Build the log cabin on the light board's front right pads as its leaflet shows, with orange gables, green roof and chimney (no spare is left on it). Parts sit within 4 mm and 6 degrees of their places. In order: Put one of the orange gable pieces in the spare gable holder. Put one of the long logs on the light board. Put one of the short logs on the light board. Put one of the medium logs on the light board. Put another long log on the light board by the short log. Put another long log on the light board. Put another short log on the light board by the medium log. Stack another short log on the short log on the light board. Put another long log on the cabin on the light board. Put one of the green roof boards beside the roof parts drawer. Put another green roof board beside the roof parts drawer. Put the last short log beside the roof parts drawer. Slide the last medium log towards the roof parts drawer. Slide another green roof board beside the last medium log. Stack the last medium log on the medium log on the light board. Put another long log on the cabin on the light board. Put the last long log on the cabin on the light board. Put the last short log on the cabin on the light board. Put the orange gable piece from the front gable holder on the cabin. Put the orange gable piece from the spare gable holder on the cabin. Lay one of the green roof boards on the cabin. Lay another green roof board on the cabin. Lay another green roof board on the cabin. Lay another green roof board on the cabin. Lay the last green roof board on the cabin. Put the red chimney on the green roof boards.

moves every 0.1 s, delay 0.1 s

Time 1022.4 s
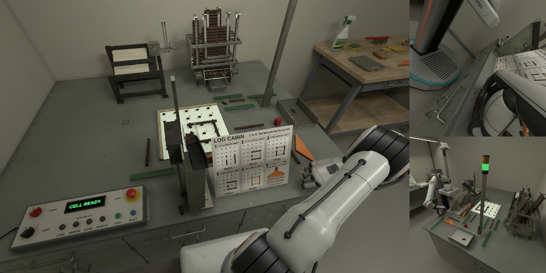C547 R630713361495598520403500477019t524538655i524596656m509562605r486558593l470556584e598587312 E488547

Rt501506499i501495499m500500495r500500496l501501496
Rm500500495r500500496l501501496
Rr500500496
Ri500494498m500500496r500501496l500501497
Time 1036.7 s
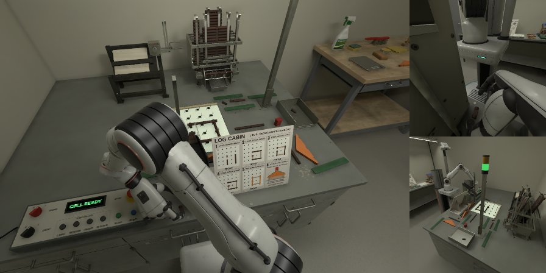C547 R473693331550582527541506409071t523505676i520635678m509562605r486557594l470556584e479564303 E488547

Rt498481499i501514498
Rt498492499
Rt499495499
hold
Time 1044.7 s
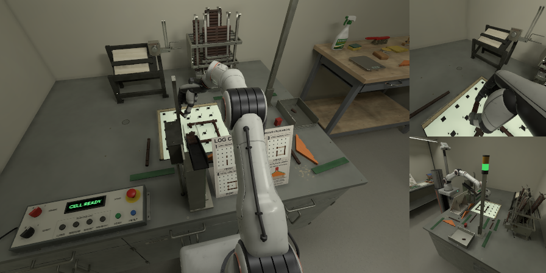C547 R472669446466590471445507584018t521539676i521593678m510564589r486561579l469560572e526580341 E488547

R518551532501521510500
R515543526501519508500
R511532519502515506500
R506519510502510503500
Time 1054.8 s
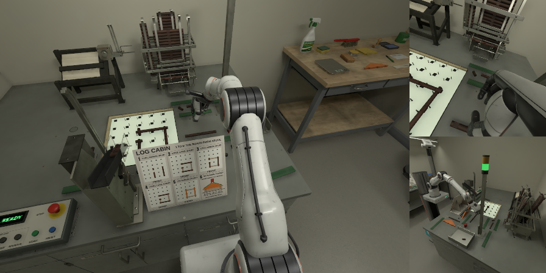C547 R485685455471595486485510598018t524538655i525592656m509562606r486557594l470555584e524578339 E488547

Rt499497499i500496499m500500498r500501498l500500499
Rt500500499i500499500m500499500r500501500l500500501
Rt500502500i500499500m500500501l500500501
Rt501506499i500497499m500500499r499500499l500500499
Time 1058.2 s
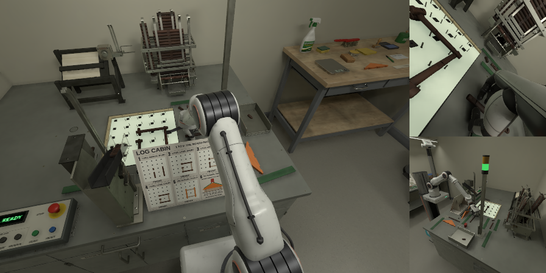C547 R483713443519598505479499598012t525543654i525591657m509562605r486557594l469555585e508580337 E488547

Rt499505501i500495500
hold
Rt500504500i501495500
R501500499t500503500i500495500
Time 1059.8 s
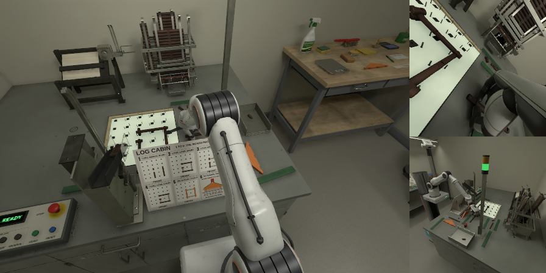C547 R483713443519598505479499598001t525549654i526582656m509561595r486558585l470558577e508580337 E488547

R499479499500498500500m500501496r500501496l500501497
R497478497499496499500
R493483495498492498500
R487491493497486497500m500502498r499502498l500501499
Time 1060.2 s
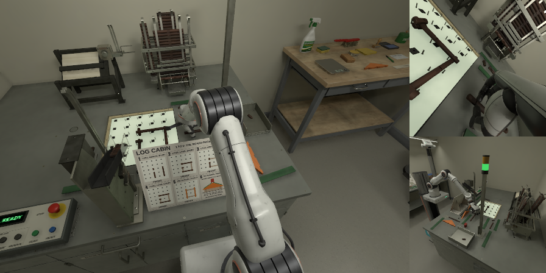C547 R482705443520598505474500597002t525549654i526582656m509562590r486559581l469559573e509575334 E488547

R484497493497483496500
R484497493497483496500
R484496493497483496500
R483495492497483497500
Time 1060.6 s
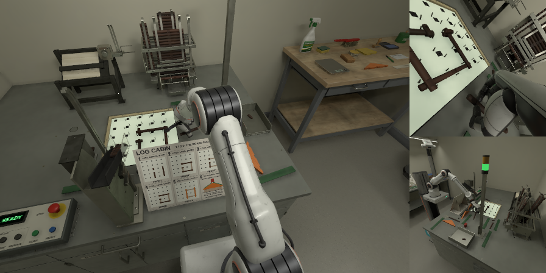C547 R475703440525597507451507587002t525549654i526582656m509564589r486560580l469560573e508574333 E488547

R483496491497483498500
R483496491497483498500
R483496491497482498500
R484497491497481499500
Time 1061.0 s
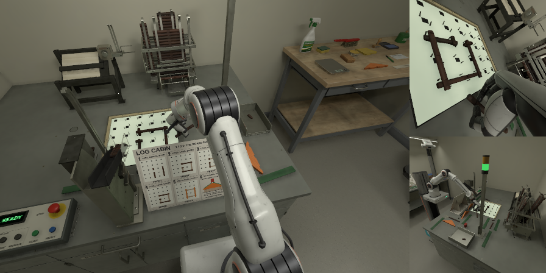C547 R468701437528595510431513571002t525549654i526582656m509564589r486560580l469560573e507574332 E488547

R485497491497480500500
R486497491497480501500
R486496490498479503500
R486497489498478504500
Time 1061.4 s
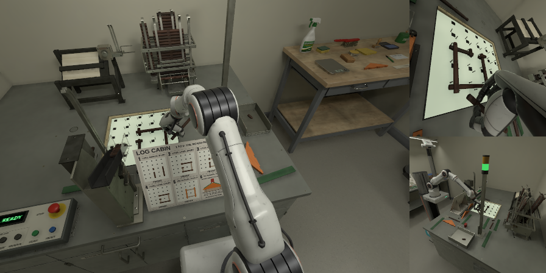C547 R461700434526595516413516546002t525549654i526582656m509564589r486560580l469560573e506575333 E488547

R486497489498476505500
R486497488499475506500
R486498487500473508500
R486499486501472509500
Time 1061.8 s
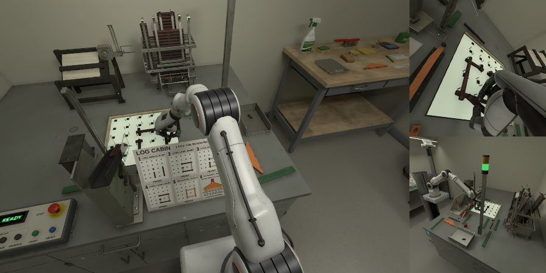C547 R453699429513596523401511511002t525549654i526582656m509564589r486560580l469560573e507576334 E488547

R490501488500477509500
R493502491499484507500
R497502495499492504500
hold
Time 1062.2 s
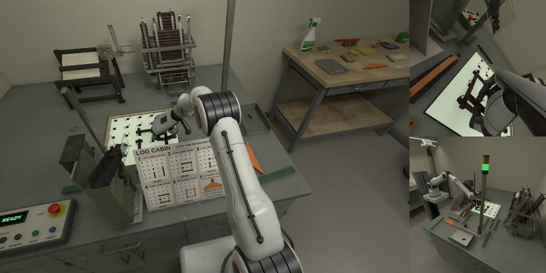C547 R447700425495596526402501480002t525549654i526582656m509564589r486560580l469560573e509580337 E488547

hold
hold
R500502499500500496500
R499505500501500492500
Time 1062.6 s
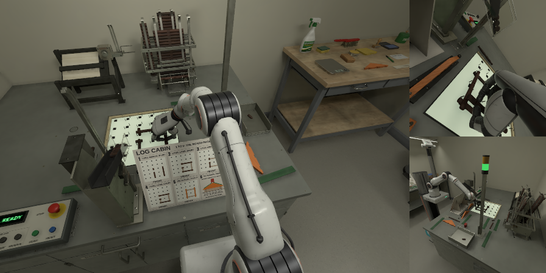C547 R447700425496597525402501480002t525549654i526582656m509564589r486560580l469560573e509581338 E488547

R498506500502500493500
R500507499
R501510499
R501512499
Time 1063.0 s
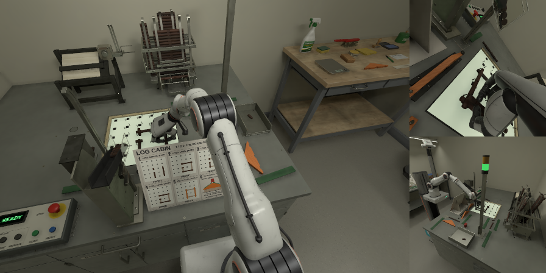C547 R447705425503596527402509480002t525549654i526582656m509564589r486560580l469560573e506583338 E488547

R501511499
R501508499
hold
R501501499
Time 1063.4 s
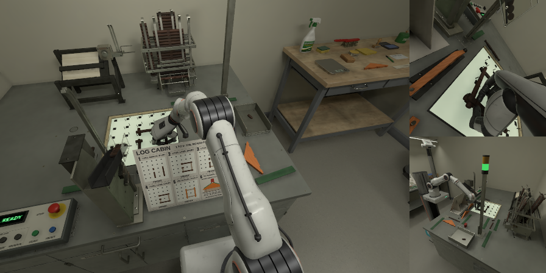C547 R447708425503596527402509480002t525549654i526582655m509564589r486560580l469560573e506585339 E488547

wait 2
R502500499
R502499499501500500500
R501499500
R500499501
hold
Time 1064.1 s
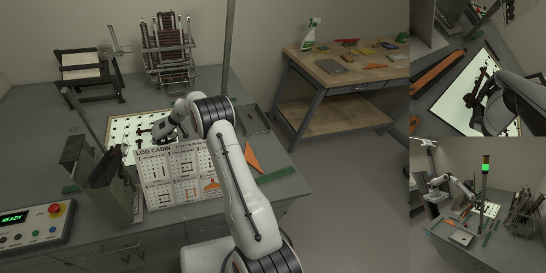C547 R447708425503596528402509480002t525549654i526582655m509564589r486560580l469560573e506584339 E488547

hold
R501499499
R501500498
hold
hold
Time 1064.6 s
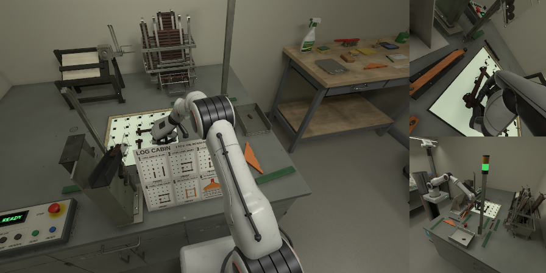C547 R447708426503596528402509480002t525549654i526582655m509564589r486560580l469560573e506584339 E488547

R501501499
R501501500
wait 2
R501496499
R501491499
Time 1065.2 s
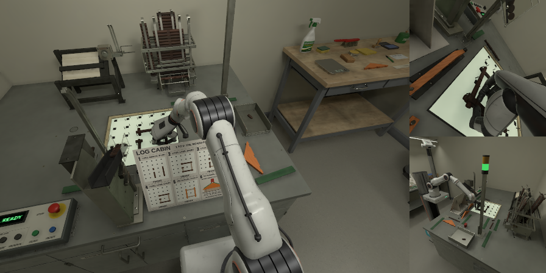C547 R447708426503596528402509480002t525549654i526582655m509564589r486560580l469560573e506584339 E488547

R501491500
hold
R501499499
hold
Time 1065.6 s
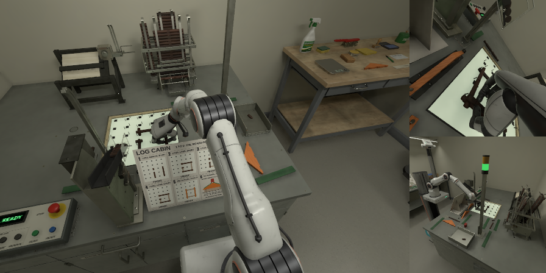C547 R447706426503596528402509480002t525549654i526582656m509564589r486560580l469560573e506583338 E488547

hold
R500501499
R500504498501500500500
R500506498
R501504499
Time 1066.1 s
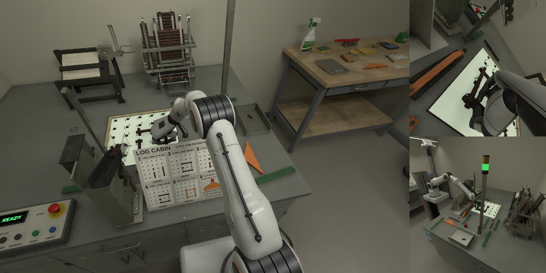C547 R447707425503596528402509480002t525549654i526582656m509564589r486560580l469560573e506583338 E488547

R501502499501499501500
hold
R501501499500500500500
hold
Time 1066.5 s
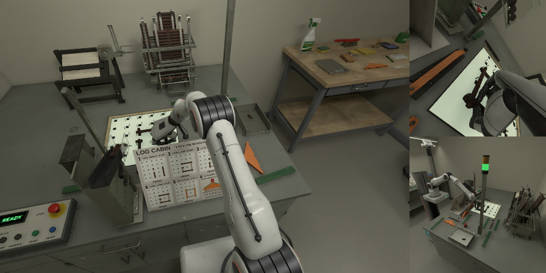C547 R447708425502596529403509479002t525549654i526582655m509564589r486560580l469560573e506584338 E488547

hold
Rt500505498i500496499
Rt500502499i500499500
Rt500499500i500501500
Rt500499500i500501500
Rt500498500i500502500
Rt500498500i500502500
Rt500494501i499506500m500499503r500499502l500499502
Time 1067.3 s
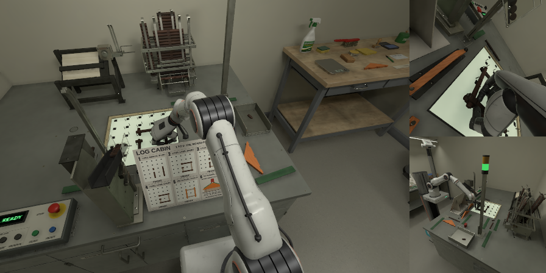C547 R447708425503596529403509479005t524547654i526583656m509564589r486560580l469560573e506584338 E488547

Rt500494501i499506500m500499508r501496504l500500504
R501498500t500497500m500499508r500498508l500498505
Rm500500509r500499506l502497508
Rt500501500i500501501m500499508r500500505l502496505
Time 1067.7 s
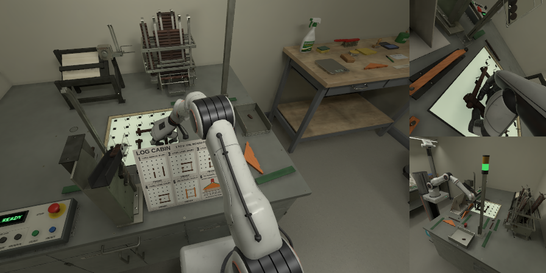C547 R447708425503596529403509479013t524542655i525590656m509563596r486557584l468559576e506584338 E488547

Rm500500503r500500503l501499503
R501497499m500500503r500500503l500500503
R501489499m500500503r500500503l500500503
R501481499500501500500m500500503r500500503
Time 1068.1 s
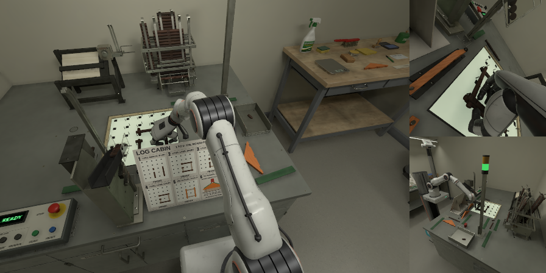C547 R447708425503596529403509479013t524543655i525591657m509563602r486557590l470556582e506584338 E488547

R505479499497504501500m500500502r500500503
R509483498494508501500
R517487498489516501500
R523489496483523502500
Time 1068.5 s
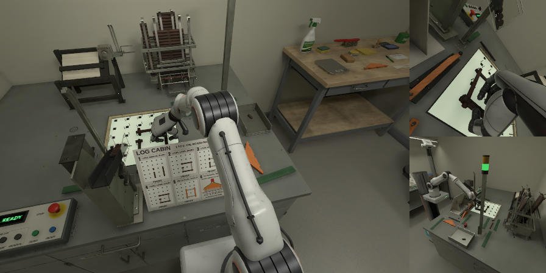C547 R450700425504597523401507488013t524543655i525591657m509562605r486557593l470556584e509579336 E488547

R527491496480527503500
R528492496479529503500
R528493495479530502500
R528493495479530502500
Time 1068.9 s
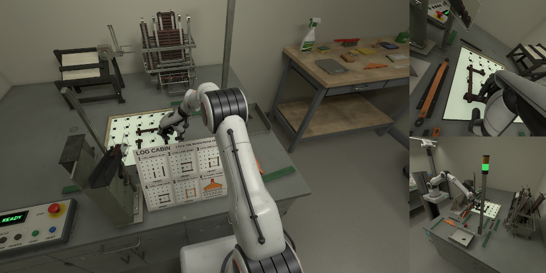C547 R460697422503600495403504523013t524543655i525591657m509562605r486557594l470556584e514578337 E488547

R529493495480529502500
R531492496479529502500
R531492495479528502500
R532494494479528501500
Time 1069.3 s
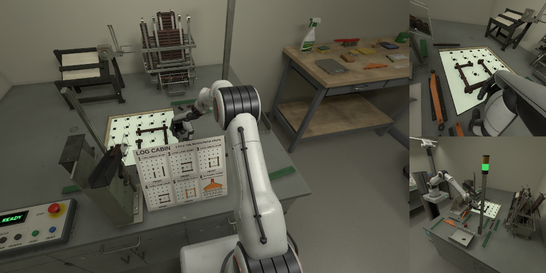C547 R472694418489593464423515562013t524543655i525591657m509562605r486557594l470556584e521576338 E488547

R534495493478528501500
R535495493477528501500
R535496492478528501500
R535496491478528500500
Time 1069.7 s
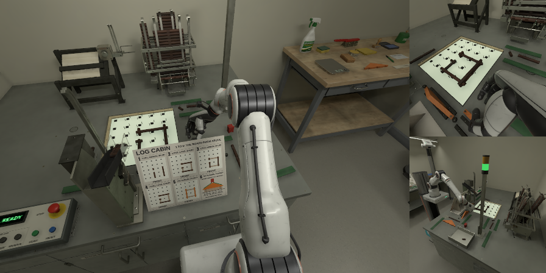C547 R485691415466577445454537580013t524543655i525591657m509562605r486557594l470556584e530575338 E488547

R535496490477528500500
R534496490477528501500
R533497489478527500500
R532497488478527500500
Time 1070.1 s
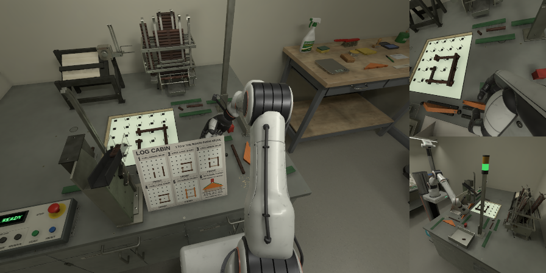C547 R500688410436553444493568573013t524543655i525591657m509562605r486557594l470556584e541572336 E488547

R531497487478527500500
R532497487477527500500
R531497487477527500500
R530498487477527500500
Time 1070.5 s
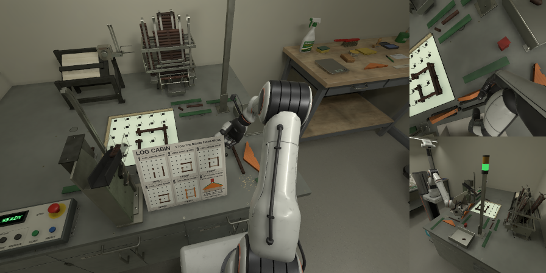C547 R511686406417538459516586548013t524543655i525591657m509562605r486557594l470556584e547570334 E488547

R530497486477526500500
R530497485477526500500
R529497484477527500500
R528497484477526500500
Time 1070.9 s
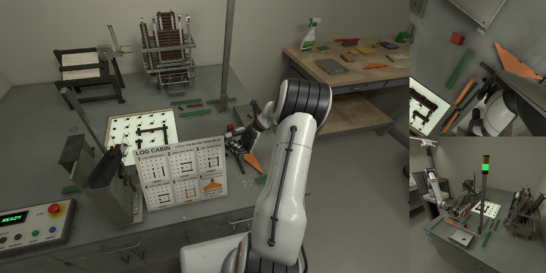C547 R524685402405527487527596505013t524543655i525591657m509562605r486557594l470556584e554567329 E488547

R529497484476526501500
R528496484477526501500
R527495484477526500500
R526494485477526500500
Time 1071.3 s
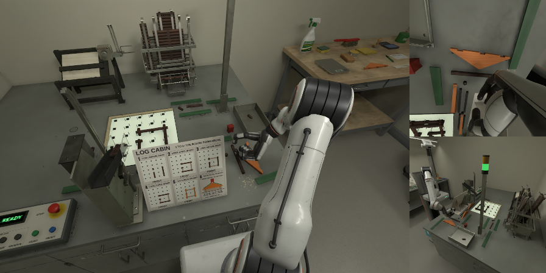C547 R537684397406527519518590461013t524543655i525591657m509562605r486557594l470556584e559564324 E488547

R526494485477526501500
R526495485477527501500
R525494486477527501500
R525493487477527501500
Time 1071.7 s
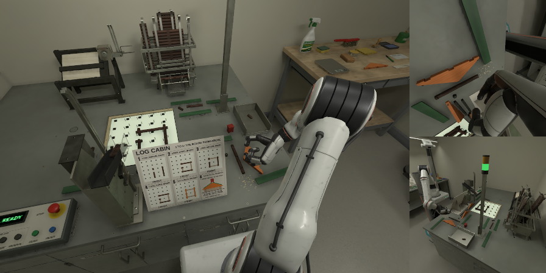C547 R550682392420538545494571429013t524543655i525591657m509562605r486557594l470556584e563560318 E488547

R525493487477526501500
R525493487477526501500
R525493488477527501500
R524493488477528501500
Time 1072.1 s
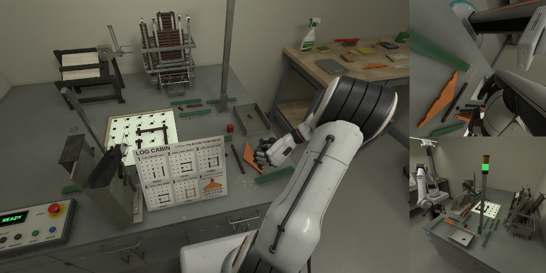C547 R563680387442556558460543419013t524543655i525591657m509562605r486557594l470556584e566558313 E488547

R524493489477528501500
R525494489477528501500
R525493489478528502500
R525493490478528502500
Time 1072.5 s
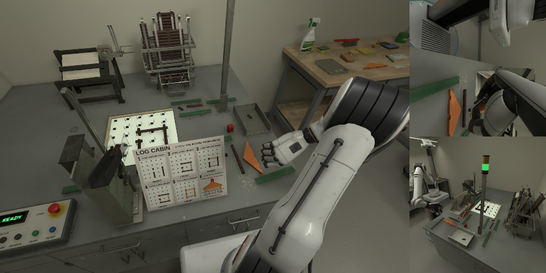C547 R575679382466576555426515434013t524543655i525591657m509562605r486557594l470556584e569556309 E488547

R525494491479527501500
R523494491480526501500
R518495492485520501500
R513497494490514501500
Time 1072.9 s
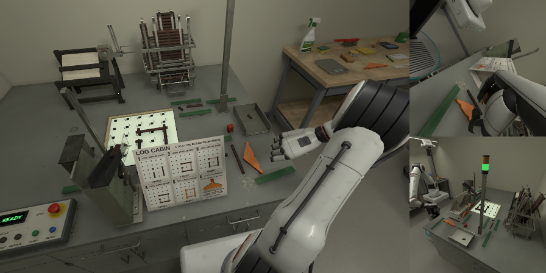C547 R587677377484591538405496469013t524543655i525591657m509562605r486557594l470556584e572556307 E488547

R506499497495507500500
hold
hold
R499499499500500500500
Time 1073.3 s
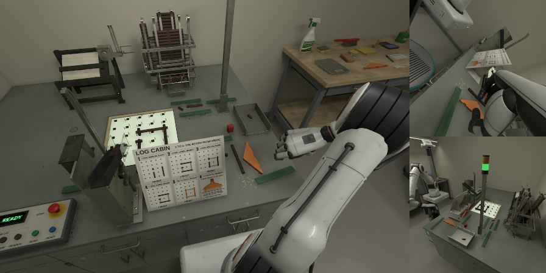C547 R591677376487594531402493482013t524543655i525591657m509562605r486557594l470556584e573557306 E488547

hold
B499498501
B498492503
B496484505
B493475508
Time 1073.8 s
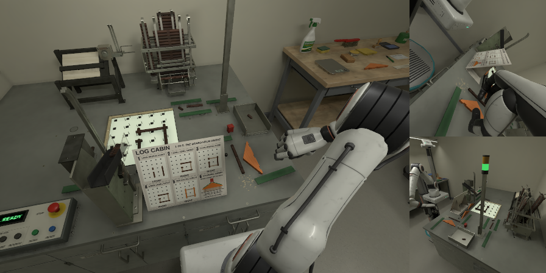C547 R591676376487594531402493482013t524543655i525591657m509562605r486557594l470556584e574556306 E488547

B490467512
B488459515
B487452517
B486447518
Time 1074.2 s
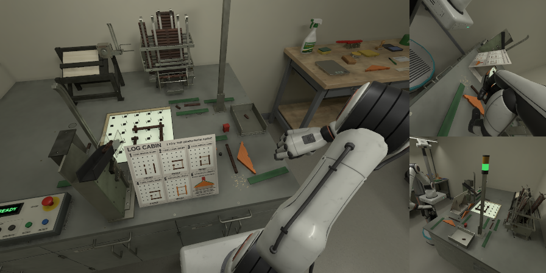C547 R591676376488594531402493482013t524543655i525591657m509562605r486557594l470556584e576556306 E488547

B484443520
B483438522
B483435523
B482434523
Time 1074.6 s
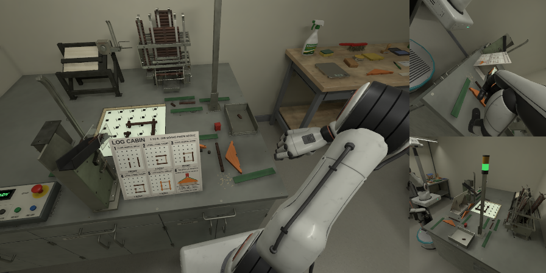C547 R591676376487594531402493482013t524543655i525591657m509562605r486557594l470556584e576556307 E488547

B482433524
B482434524
R499499500 B483436523
B483439521
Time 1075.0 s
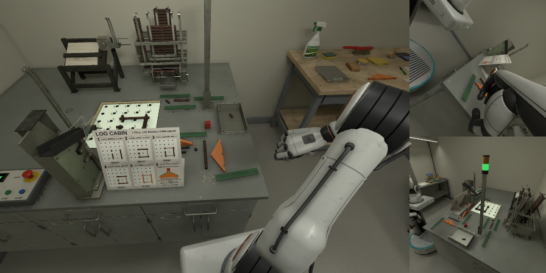C547 R591677376487594531402493482013t524543655i525591657m509562605r486557594l470556584e576557306 E488547

B484442520
B486448519
B487454517
B489460514
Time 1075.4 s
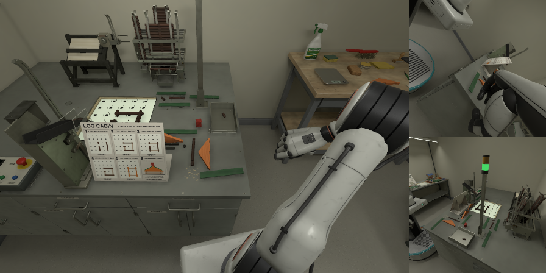C547 R591676376487594531402492482013t524543655i525591657m509562605r486557594l470556584e573557307 E488547

B491467511
B493476509
B495485506
B498493503
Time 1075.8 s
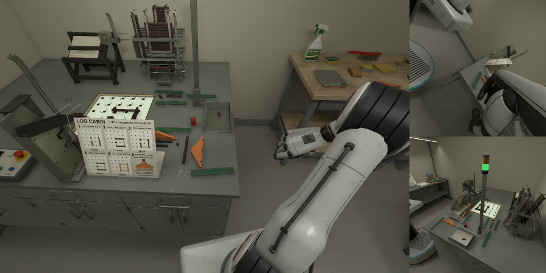C547 R590677376487594531402492482013t524543655i525591657m509562605r486557594l470556584e572557306 E488547

B499494504
B498487512
B497475524
B496464534
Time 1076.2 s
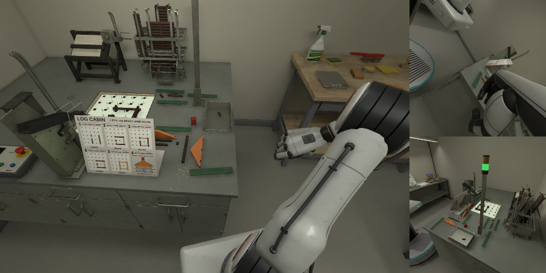C547 R591676376488594531402493482013t524543655i525591657m509562605r486557594l470556584e575556307 E488547

B494455542
B494447550
B494441557
B493437561
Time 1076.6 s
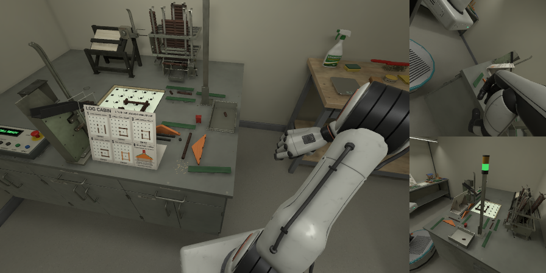C547 R591676376487594531402493482013t524543655i525591657m509562605r486557594l470556584e574556307 E488547

B493435562
B493435562
B494437560
B494442556
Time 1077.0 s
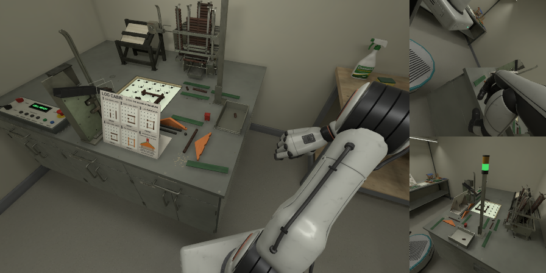C547 R591676376487594531402493482013t524543655i525591657m509562605r486557594l470556584e573557307 E488547

B494448550
B495456543
B496466533
B497476523
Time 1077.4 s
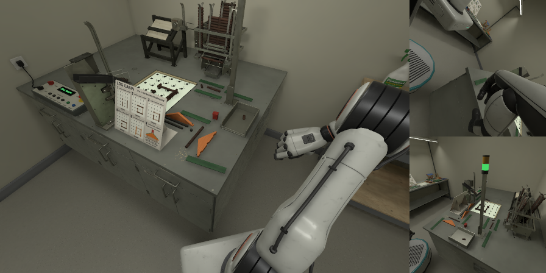C547 R591677376487594530402492482013t524543655i525591657m509562605r486557594l470556584e572557307 E488547

B498487512
B500494507
B501490511
B503478522
